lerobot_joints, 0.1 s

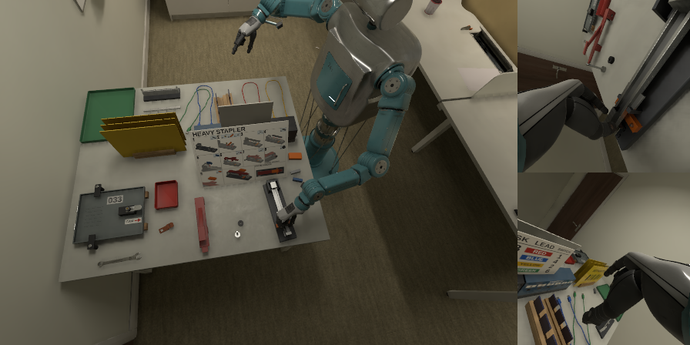R joints 43 60 -18 132 54 -71 32, 481 -246 1202, 40 14 -91, 85 31 42, 56, tips 15 -2 125, 15 96 125, 6 43 74. L joints 34 41 -21 73 24 -54 -7, 580 488 915, 6 42 -91, -99 14 0, 11, tips 15 -28 124, 15 -65 125, 7 -44 72. Torso joints 389. Base. Camera 829 637 1966, -21 -37 -91, -91 41 5
{"right_j1.pos": 43.0, "right_j2.pos": 59.9, "right_j3.pos": -18.1, "right_j4.pos": 131.9, "right_j5.pos": 54.1, "right_j6.pos": -70.5, "right_j7.pos": 31.7, "right_grip.pos": 58, "right_thumb_x.pos": 14.9, "right_thumb_y.pos": -1.6, "right_thumb_z.pos": 124.5, "right_index_x.pos": 14.8, "right_index_y.pos": 95.6, "right_index_z.pos": 125.4, "right_middle_x.pos": 6.4, "right_middle_y.pos": 43.4, "right_middle_z.pos": 74.4, "left_j1.pos": 34.2, "left_j2.pos": 40.9, "left_j3.pos": -20.6, "left_j4.pos": 72.8, "left_j5.pos": 24.3, "left_j6.pos": -54.4, "left_j7.pos": -7.0, "left_grip.pos": 12, "left_thumb_x.pos": 15.5, "left_thumb_y.pos": -28.4, "left_thumb_z.pos": 124.2, "left_index_x.pos": 15.4, "left_index_y.pos": -65.4, "left_index_z.pos": 125.1, "left_middle_x.pos": 6.5, "left_middle_y.pos": -43.8, "left_middle_z.pos": 71.5, "t1.pos": 389.1, "forward.pos": 0.0, "left.pos": 0.0, "turn_left.pos": 0.0}

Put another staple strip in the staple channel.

{"right_j1.pos": 43.0, "right_j2.pos": 59.9, "right_j3.pos": -18.1, "right_j4.pos": 131.9, "right_j5.pos": 54.1, "right_j6.pos": -70.5, "right_j7.pos": 31.7, "right_grip.pos": 58, "right_thumb_x.pos": 15.0, "right_thumb_y.pos": -0.7, "right_thumb_z.pos": 124.5, "right_index_x.pos": 14.9, "right_index_y.pos": 95.2, "right_index_z.pos": 125.4, "right_middle_x.pos": 6.5, "right_middle_y.pos": 43.5, "right_middle_z.pos": 73.8, "left_j1.pos": 34.2, "left_j2.pos": 41.0, "left_j3.pos": -20.6, "left_j4.pos": 73.0, "left_j5.pos": 24.4, "left_j6.pos": -54.7, "left_j7.pos": -7.0, "left_grip.pos": 12, "left_thumb_x.pos": 15.4, "left_thumb_y.pos": -28.4, "left_thumb_z.pos": 124.2, "left_index_x.pos": 14.8, "left_index_y.pos": -64.9, "left_index_z.pos": 124.9, "left_middle_x.pos": 6.5, "left_middle_y.pos": -43.9, "left_middle_z.pos": 73.5, "t1.pos": 389.1, "forward.pos": 0.1, "left.pos": 0.3, "turn_left.pos": 0.0}
